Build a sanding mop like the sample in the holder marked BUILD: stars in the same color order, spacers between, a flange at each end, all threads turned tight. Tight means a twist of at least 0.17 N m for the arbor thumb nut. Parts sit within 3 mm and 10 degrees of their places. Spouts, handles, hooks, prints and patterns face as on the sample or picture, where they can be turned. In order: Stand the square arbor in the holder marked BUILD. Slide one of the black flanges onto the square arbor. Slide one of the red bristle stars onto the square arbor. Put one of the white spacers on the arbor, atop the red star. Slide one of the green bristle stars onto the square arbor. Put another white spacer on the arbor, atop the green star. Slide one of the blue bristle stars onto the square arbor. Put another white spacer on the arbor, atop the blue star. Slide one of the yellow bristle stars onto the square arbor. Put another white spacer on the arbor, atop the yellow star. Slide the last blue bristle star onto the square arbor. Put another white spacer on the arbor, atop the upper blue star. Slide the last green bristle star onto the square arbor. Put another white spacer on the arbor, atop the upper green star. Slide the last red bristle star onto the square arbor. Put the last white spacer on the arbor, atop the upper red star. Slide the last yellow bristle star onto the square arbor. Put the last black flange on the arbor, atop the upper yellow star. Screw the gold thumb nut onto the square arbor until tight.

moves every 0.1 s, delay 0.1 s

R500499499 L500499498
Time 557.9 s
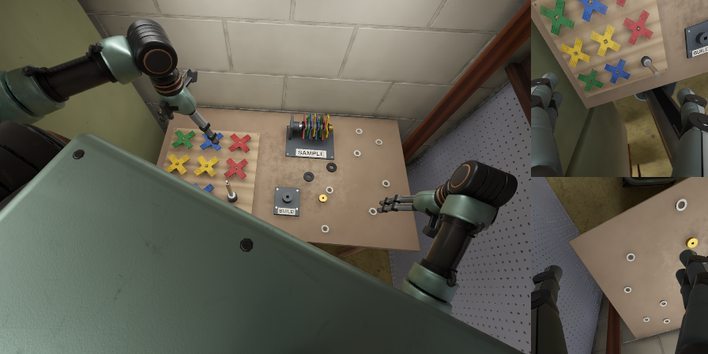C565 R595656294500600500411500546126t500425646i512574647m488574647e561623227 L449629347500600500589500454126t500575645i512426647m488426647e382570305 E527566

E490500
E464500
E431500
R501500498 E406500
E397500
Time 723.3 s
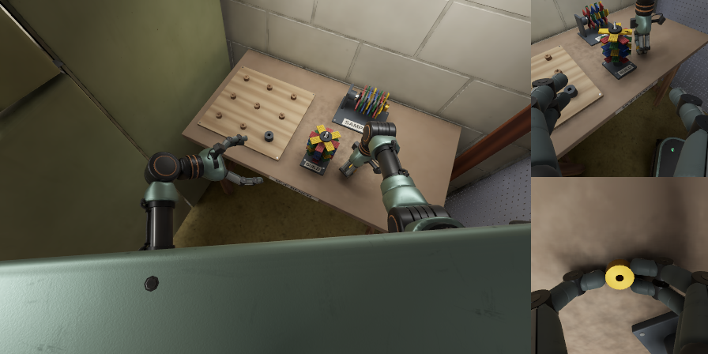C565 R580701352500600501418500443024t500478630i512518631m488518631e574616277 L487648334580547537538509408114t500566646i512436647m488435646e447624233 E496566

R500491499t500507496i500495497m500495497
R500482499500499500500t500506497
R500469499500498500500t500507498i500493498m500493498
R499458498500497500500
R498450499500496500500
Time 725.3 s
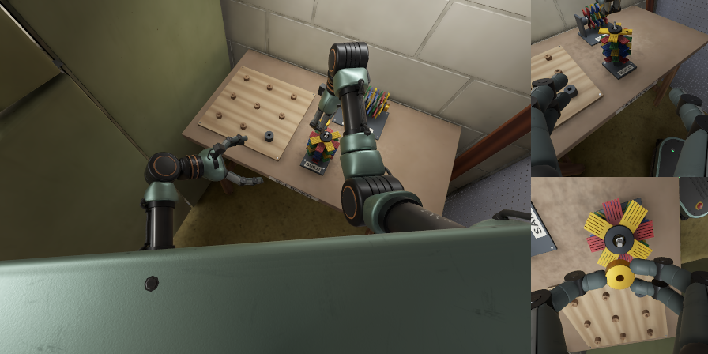C565 R544652368500600500436500423021t500480629i512518631m488518631e551610290 L487648334580547537538509408114t500566646i512436647m488435646e447624232 E496566

R501500498
R504504495500500501500
R509510491
R510513490499500501500
R508514492
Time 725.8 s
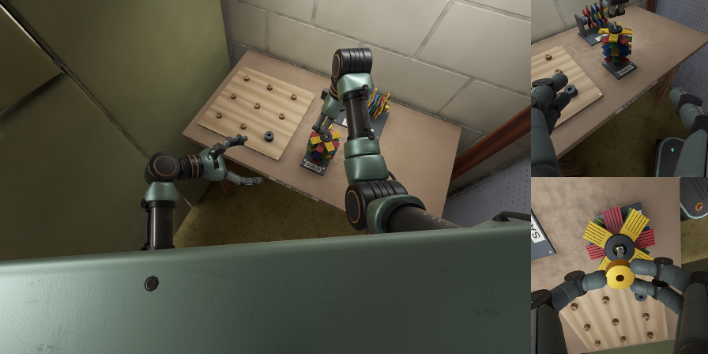C566 R547655366499600500436499423021t500480629i512518631m488518631e553611288 L487648334580547537538509408114t500566646i512436647m488435646e448624232 E496566

R504509495
hold
hold
hold
hold
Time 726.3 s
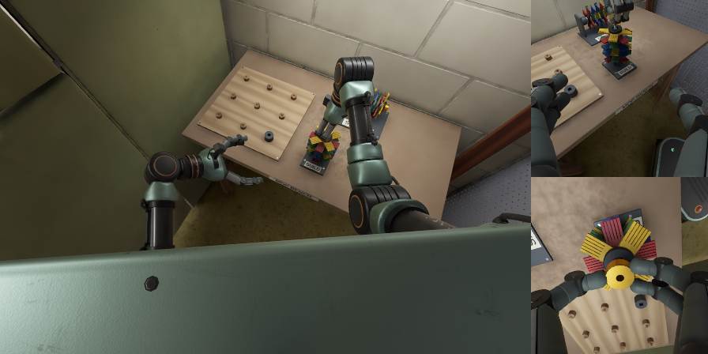C566 R549659364499600499436499423021t500480629i512518631m488518631e555613286 L487648334580547537538509408114t500566646i512436647m488435646e447624232 E496566

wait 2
R499499499500501500500
R498500500t500506498i500492496
R499502500
R500503499
R500504498
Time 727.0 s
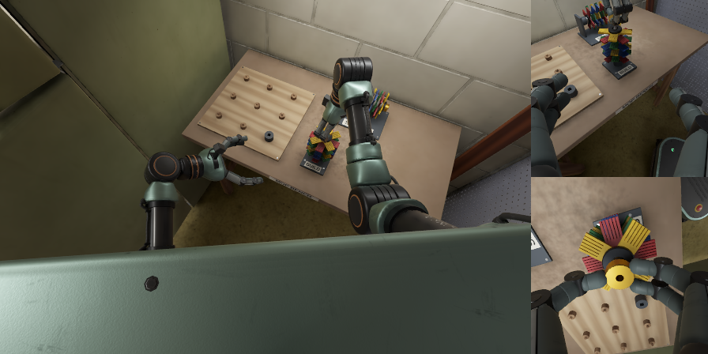C565 R548659365499600499435498424021t500479629i512518631m488518631e555613286 L487648334580547537538509408114t500566646i512436647m488435646e447624232 E496566

R500504499
R500504499
R500503499
R500503499
R500503499
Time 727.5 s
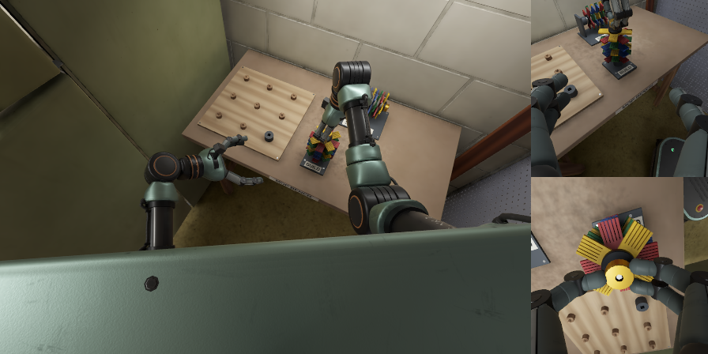C565 R548662365499600499435498424022t500479629i512518631m488517631e555613286 L487648334580547537538509408114t500566646i512436647m488435646e447624232 E496566

R500499499
hold
hold
hold
hold
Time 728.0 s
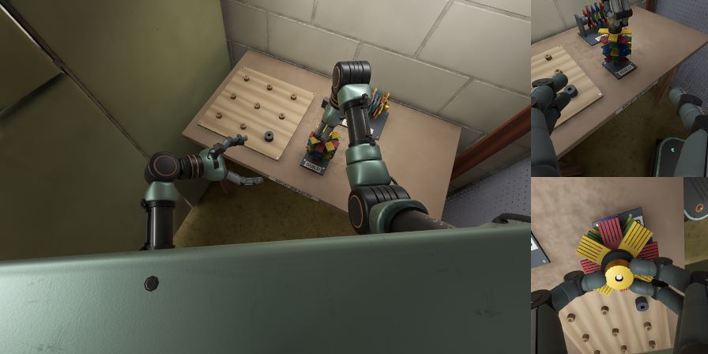C565 R548662365498600499435498424022t500479629i512517631m488517631e555613286 L487648334580547537538509408114t500566646i512436647m488435646e447624232 E496566

hold
R500499499501522500500
R500499499501544500500
R500499499500554500500t500506498i500494497m500495498
R500499499500555500500
R500499499500554500500t500505498
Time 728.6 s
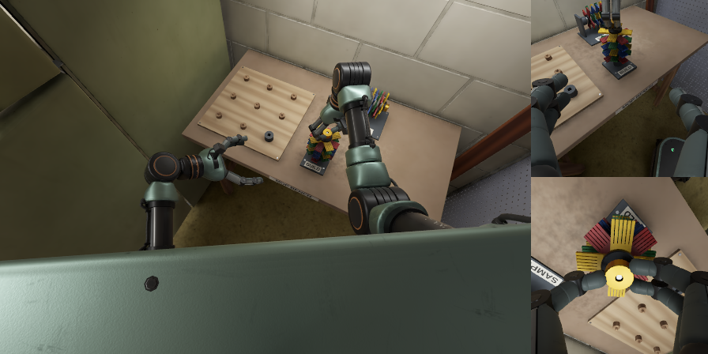C565 R548662365499600500403499475022t500479629i512517631m488518631e555613286 L487648334580547537538509408114t500566646i512436647m488435646e447624233 E496566

R501499499500555500500
R501499499500554500500
R500499499500555500500
R500499499500554500500
R500499499500555500500
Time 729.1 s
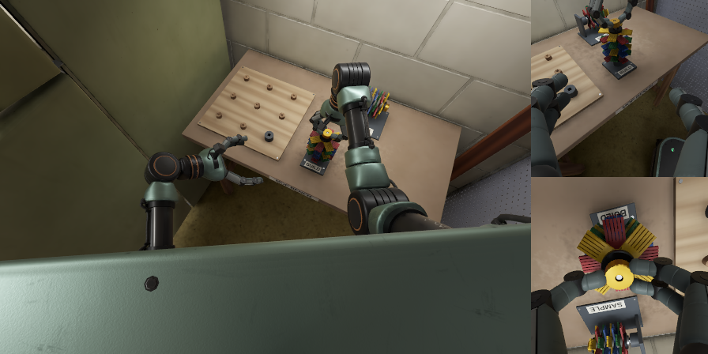C565 R548662365500600501427499569022t500479629i512517631m488518631e554614285 L487648334580547537538509408114t500566646i512436647m488435646e447624232 E496566

R500499499500555500500
R500499499500554500500
R500499498500554500500
R500499498500555500500
R500499499500555500500
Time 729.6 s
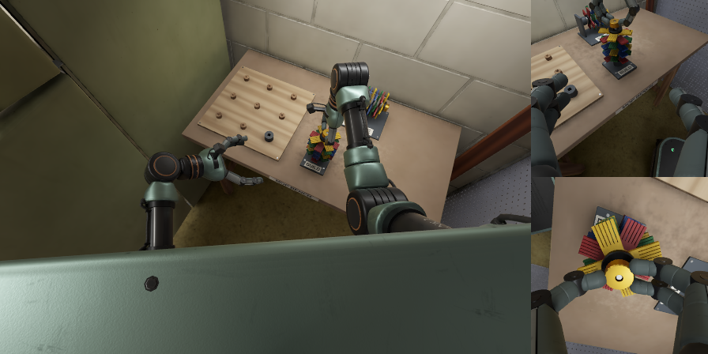C565 R548662364501600501520499598022t500479629i512517631m488518631e554613285 L487648334580547537538509408114t500566646i512436647m488435646e447624232 E496566

R500499499500554500500
R500499498501555500500
R500499498501554500500
R500499499500555500500
R500499499500555501500
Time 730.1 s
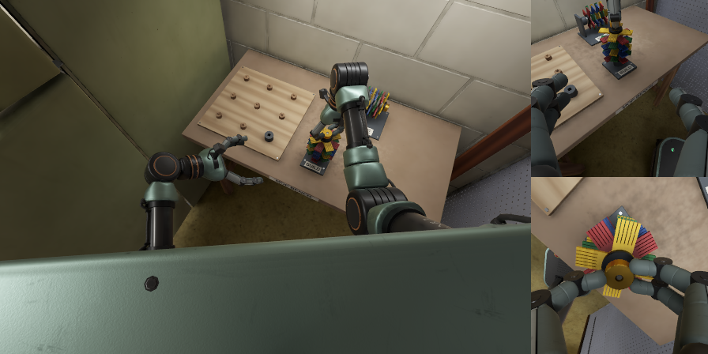C565 R548662364501600500593499536022t500479629i512517631m488518631e553613285 L487648334580547537538509408114t500566646i512436647m488435646e447624232 E496566

R500499499500555500500
R500499499500554500500
R499499499500555500500
R500499499500554500500
R500499499500554500500
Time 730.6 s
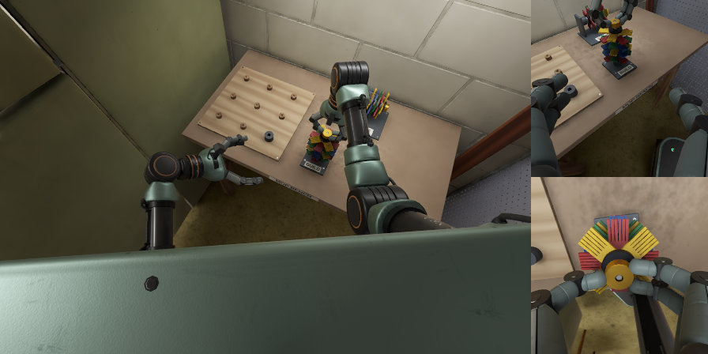C565 R548662364500600499580499440022t500479629i512517631m488518631e554613286 L487648334580547537538509408114t500566646i512436647m488435646e447624232 E496566

R500499499500550500500t500504499i500496498m500497499
R499499499500531500500t500501499i500499499m500499499
R500499499500507500500t500499500i500501500m500501500
R500499499501478500500t500498500i500502500m500502500
R500499499501456500500t500496500i500504500m500504500
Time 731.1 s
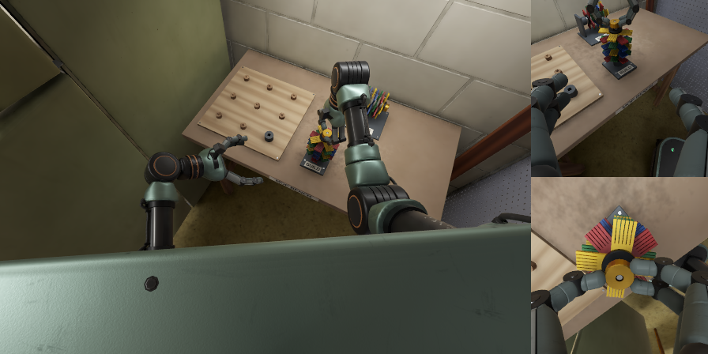C565 R548662364500600498541499409024t500478630i512518631m488518631e554613286 L487648334580547537538509408114t500566646i512436647m488435646e447624232 E496566

R499499498500447500500t500495500i500504500m500505500
R500499499500446500500
R500499499500445500500t500499500i500503500m500503500
R500499499500445500500t500501500
R500499499500445500500
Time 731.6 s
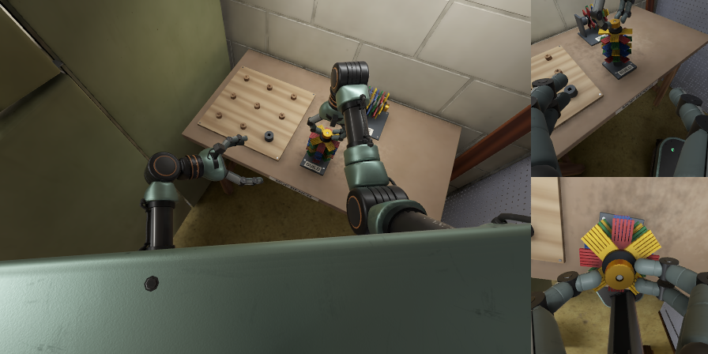C565 R548662364501600499599499484033t500473629i512523631m488524631e554613286 L487648334580547537538509408114t500566646i512436647m488435646e447624232 E496566

R500499499501445500500
R500499499501446500500
R500499498500445500500
R500499499500445500500
R500499499500444500500
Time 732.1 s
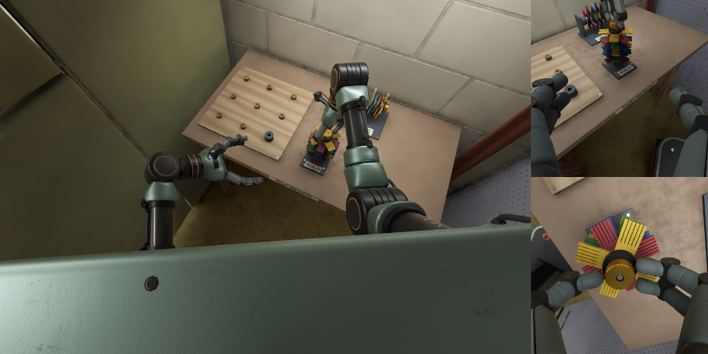C565 R548662364501600500566499575033t500474629i512524631m488524631e554613285 L487648334580547537538509408114t500566646i512436647m488435646e447624232 E496566

R501499499500445500500
R501499499499445500500
R501499499499444500500
R500499499500445500500
R500499499500445500500
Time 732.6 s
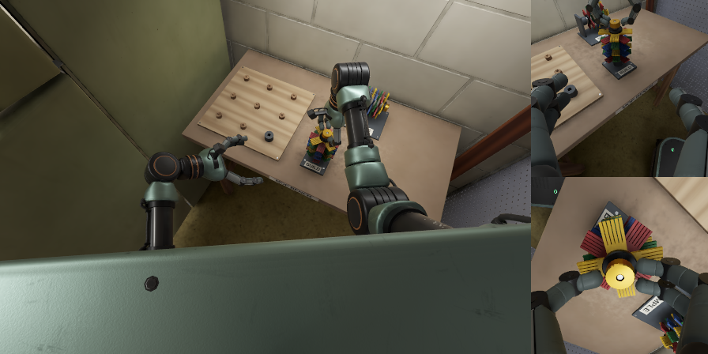C565 R548662364500600500469500595033t500474629i512524631m488524631e554613285 L487648334580547537538509408114t500566646i512436647m488435646e447624232 E496566

R500499499500445500500
R500499499500445500500
R500499499500445500500
R500499500500444500500
R500499500500445500500
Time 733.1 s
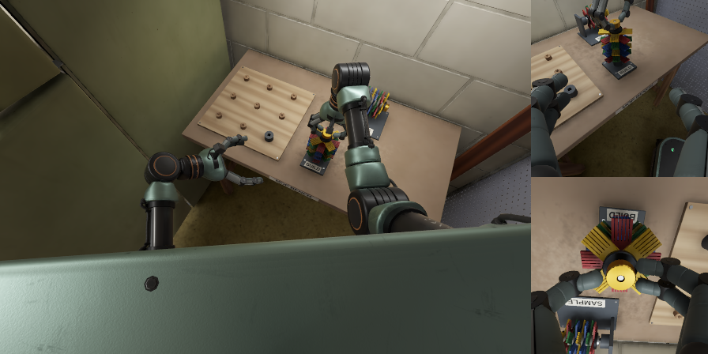C565 R549662364500600500403500523033t500474629i512524631m488524631e554613285 L487648334580547537538509408114t500566646i512436647m488435646e447624232 E496566

R500499499500445499500
R499499499501444499500
R499499499501445500500
R500499499500444500500t500505500i500495500m500495500
R500499499500444500500t500506500
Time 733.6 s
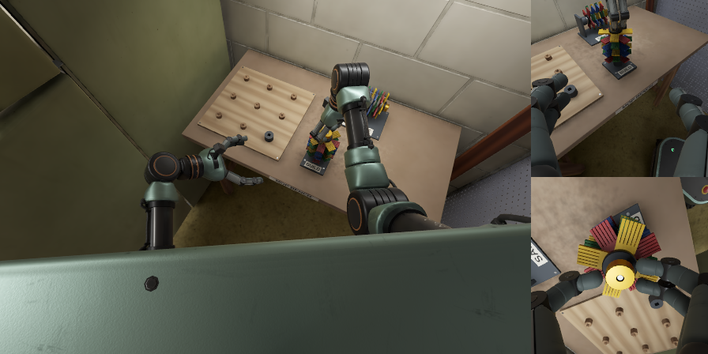C565 R548662365500600501429501429032t500475629i512524631m488524631e554613285 L487648334580547537538509408114t500566646i512436647m488435646e447624232 E496566

R500499500500449500500i500495500m500495500
R500499499500468500500t500503500i500496500m500496500
R499499499500488500500t500504497i500494497m500495497
Rt500511493i500489494m500490494
R500499499t500515490i500486492m500486492
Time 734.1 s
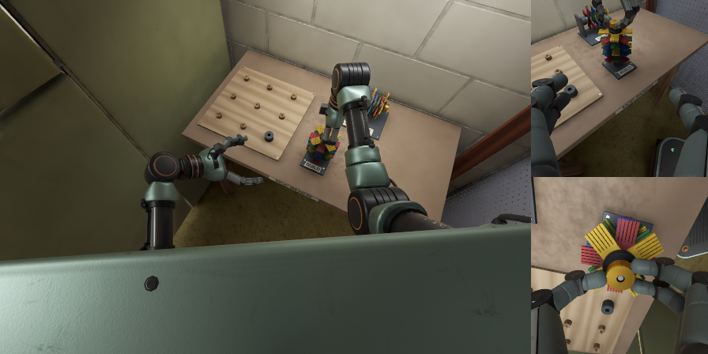C565 R548662365500600500482500402022t500480629i512519631m488519631e554613285 L487648334580547537538509408114t500566646i512436647m488435646e447624232 E496566

Rt500513492i500488494m500488494
Rt500514493i500487494m500487494
R500498499501504500500t500512494i500488495m500489495
R500498499501523500500t500511494i500489495
R500499499500543500500t500510495m500490496
R500499499500553500500t500509495i500491496m500491496
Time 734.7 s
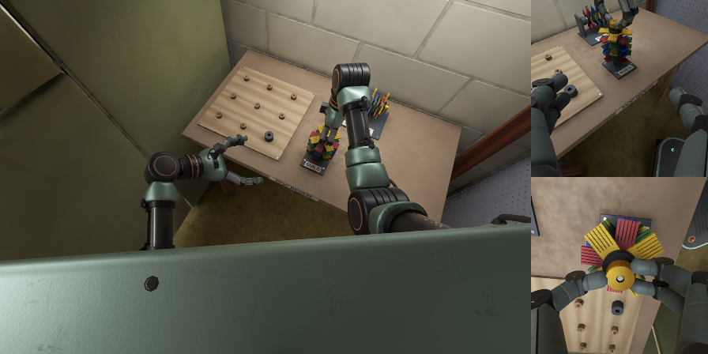C565 R548662365500600501460501409021t500480629i512519631m488519631e554613285 L487648334580547537538509408114t500566646i512436647m488435646e447624232 E496566

R500499499500555499500t500508496m500492496
R500499499500555500500i500492496
R501499499500557500500t500507497m500493497
R501499499500556500500
R500499498500556499500
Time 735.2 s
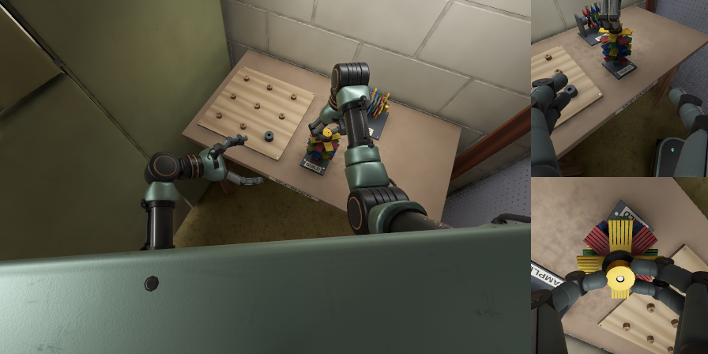C565 R548662364500600500401500486022t500480629i512519631m488519631e554613286 L487648334580547537538509408114t500566646i512436647m488435646e447624232 E496566

R500499498500556499500i500493497
R500499499500555500500
R500499499501555500500
R500499499500556500500
R500499498500556500500
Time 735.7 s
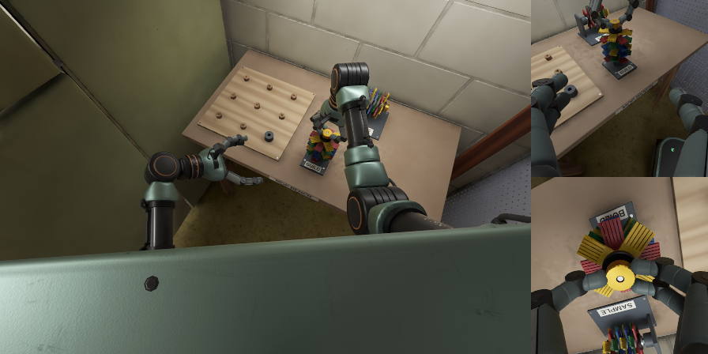C565 R548662364501600500438501578022t500480629i512519631m488518631e554613286 L487648334580547537538509408114t500566646i512436647m488435646e447624232 E496566

R500499499500555500500
R499499499500556500500
R499498499500556500500
R499498499500556500500
R499499499500557500500
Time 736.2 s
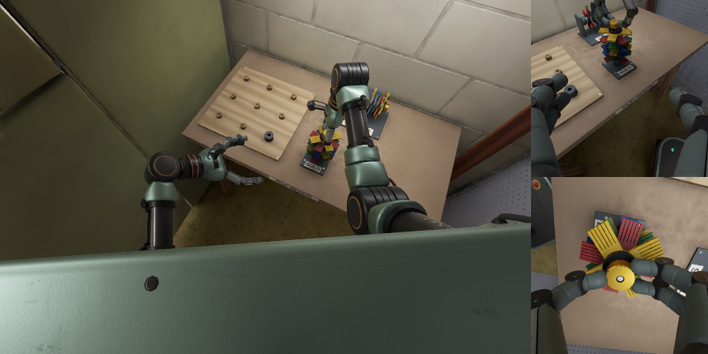C565 R548662364500600499524501597022t500480629i512519631m488519631e554613286 L487648334580547537538509408114t500566646i512436647m488435646e447624232 E496566

R499498499500556500500
R499498499500556500500
R500499500500556500500
R500499500500556500500
R500498500500557500500
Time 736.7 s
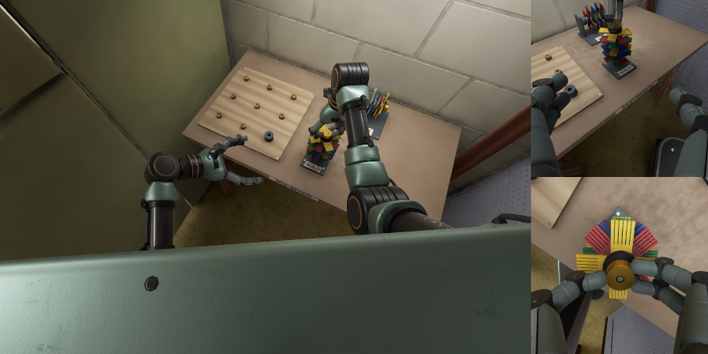C565 R548662365500600499598501519022t500480629i512519631m488519631e554613286 L487648334580547537538509408114t500566646i512436647m488435646e447624232 E496566

R499498500500556500500
R500498500501556500500
R500498499501557500500t500506497m500494497
R500498499500555501500
R500498499500552501500t500504498i500495498m500495498
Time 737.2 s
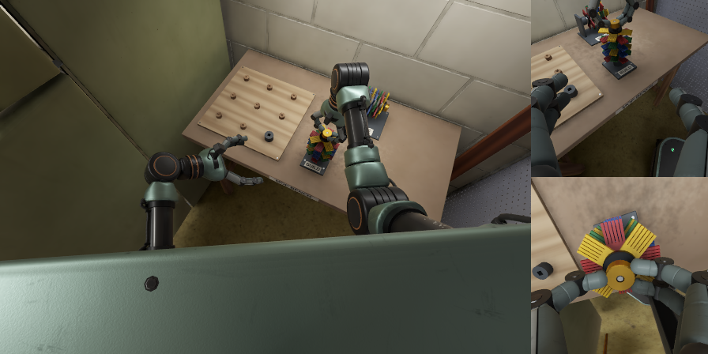C566 R548662365500600500567501425022t500480629i512519631m488519631e554613285 L487648334580547537538509408114t500566646i512436647m488435646e447624232 E496566

R500498500500532500500t500502499i500498499m500498499
R500498500500507500500t500499500i500501500m500501500
R499499499500477500500t500498500i500502500m500502500
R499499498501456500500t500497500i500504500m500504500
R499499498500446500500t500496500i500504500m500505500
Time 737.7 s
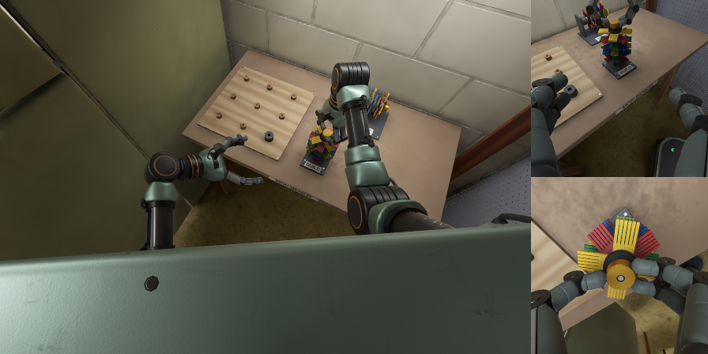C566 R548662365499600500554501416025t500478630i512520631m488520631e554613286 L487648334580547537538509408114t500566646i512436647m488435646e447624232 E496566

R500499498500444500500i500504500
R500499498500444500500
R500499498500445500500
R500499498500445500500i500500499
R500499499501445500500
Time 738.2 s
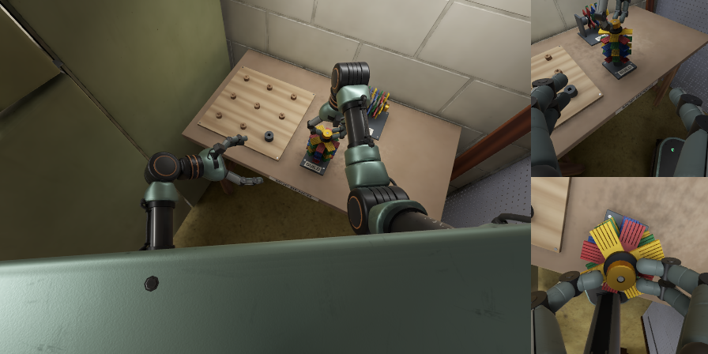C565 R548662365499600499600501502033t500475630i512525631m488524631e554613286 L487648334580547537538509408114t500566646i512436647m488435646e447624232 E496566

R500499498501444500500
R500499498500445500500
R500499499500444500500
R500499499500444500500
R501499499500446500500
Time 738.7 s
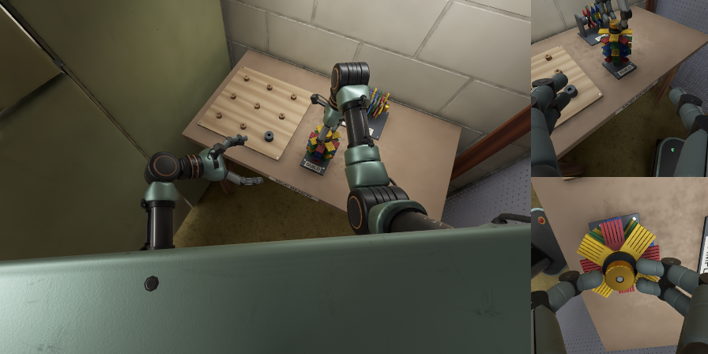C565 R548662364499600499549501587033t500474630i512524630m488524631e554613286 L487648334580547537538509408114t500566646i512436647m488435646e447624232 E496566

R501499499500446500500
R501499499500445500500
R500499499500445500500
R500499499500445500500
R500499499500445500500
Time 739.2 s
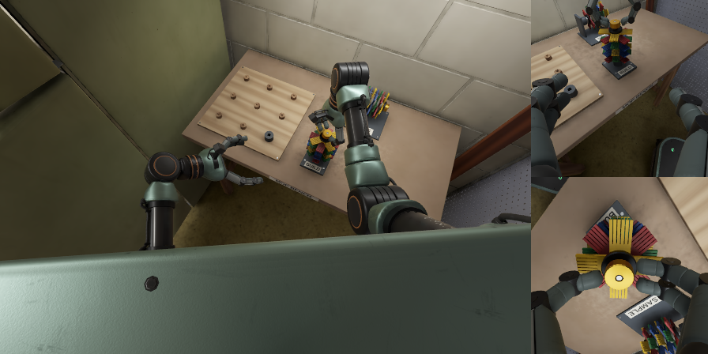C565 R548662364500600499452501588033t500474630i512524630m488524631e554613286 L487648334580547537538509408114t500566646i512436647m488435646e447624232 E496566

R500499499500444500500
R500499499501445500500
R501499500501444500500
R501499500500444499500
R500498500500446499500
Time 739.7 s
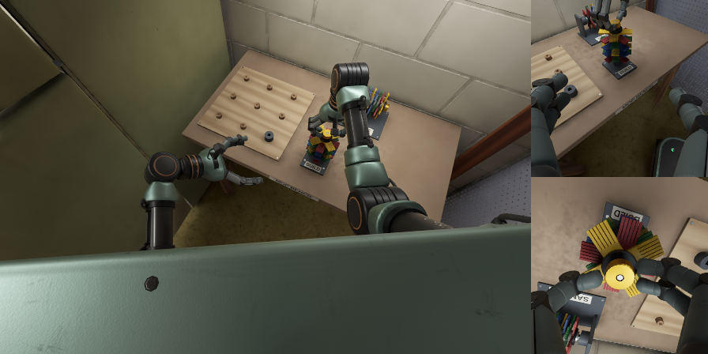C565 R549662365501600500400501503033t500474630i512524630m488524631e554613286 L487648334580547537538509408114t500566646i512436647m488435646e447624232 E496566

R499499499500446500500
R499499499500445500500
R500499499500444500500t500505500i500496500m500495499
R500499499500445500500i500495500m500494499
R500499499500449500500t500505500
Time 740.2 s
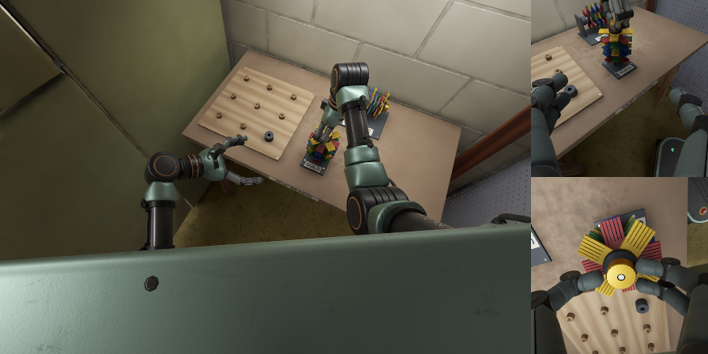C565 R548662365500600501445501417029t500476630i512523630m488523631e554613286 L487648334580547537538509408114t500566646i512436647m488435646e447624232 E496566

R500499499500467500500t500503500i500496500m500496500
R500499499500488500500t500501498i500497499m500498499
Rt500508495i500491496m500493497
Rt500515490i500486492m500488493
Rt500516491i500486493m500487494
Ri500485494m500486494
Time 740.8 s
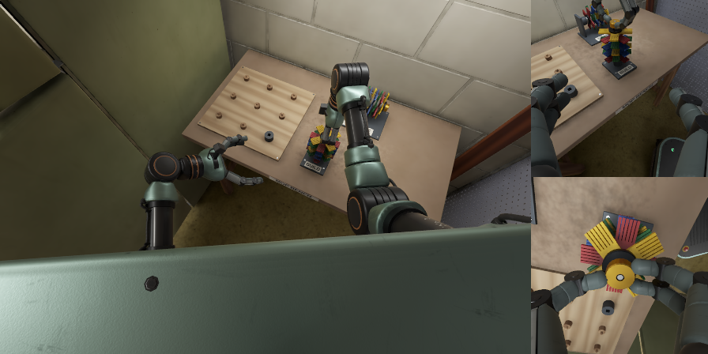C565 R548662365500600500481500402022t500480629i512519630m488518630e554613286 L487648334580547537538509408114t500566646i512436647m488435646e447624232 E496566

R500498499501503500500t500514493i500486494m500488495
R500498499501522500500t500513493i500487494
R500499499500543500500t500512493i500489494m500490495
R500499499500553500500t500510495i500490495m500491496
R501499499500556500500t500509495m500492496
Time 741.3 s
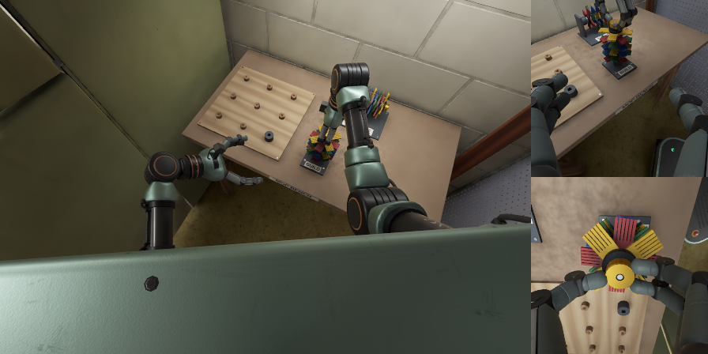C565 R548662365500600501451501413022t500480629i512519631m488518630e554613285 L487648334580547537538509408114t500566646i512436647m488435646e447624232 E496566

R501499499500557500500t500509496i500491496m500493497
R501499499500557500500t500508496i500492496
R500499498500556500500
R500499498500554500500
R500499498500555500500
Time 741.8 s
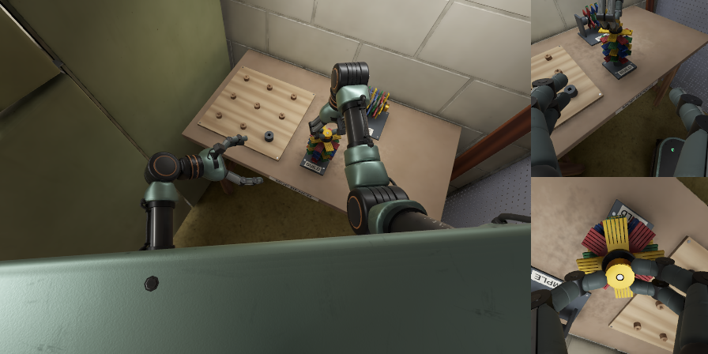C565 R549662365501600500400501498022t500480629i512519631m488518630e554613286 L487648334580547537538509408114t500566646i512436647m488435646e447624232 E496566

R500499498500556500500m500494497
R499499498500556500500
R499499498500555500500
R499499499500555500500
R499499499500555500500
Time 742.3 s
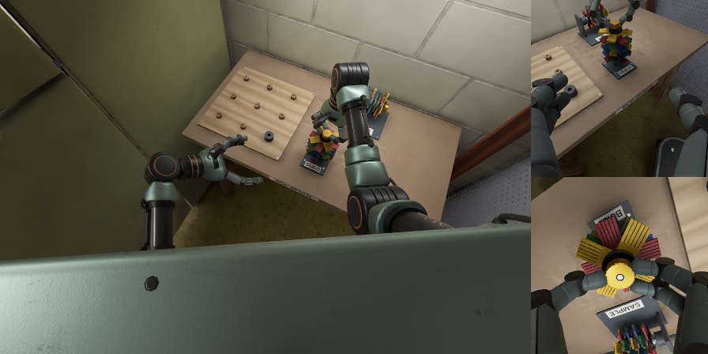C565 R548662364500600499446501584022t500480629i512519631m488518630e554613286 L487648334580547537538509408114t500566646i512436647m488435646e447624232 E496566

R499499499500555500500
R499499499500555500500
R499499499500556500500
R499499499500555500500
R499499500500555500500
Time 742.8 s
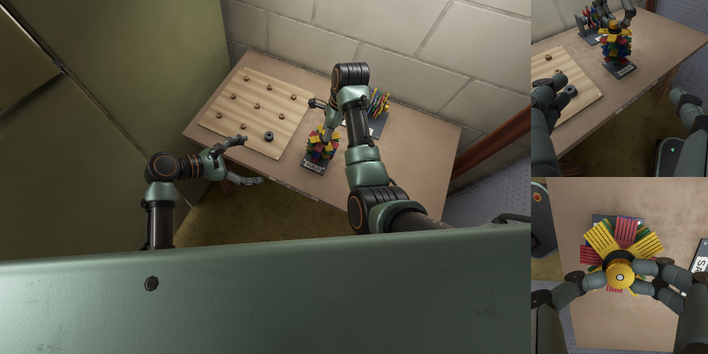C565 R548662364499600499545501589022t500480629i512519631m488518630e554613286 L487648334580547537538509408114t500566646i512436647m488435646e447624232 E496566

R499499500500556500500
R499499500500556500500
R499499499500556500500
R500499499500556500500
R500499500500556500500
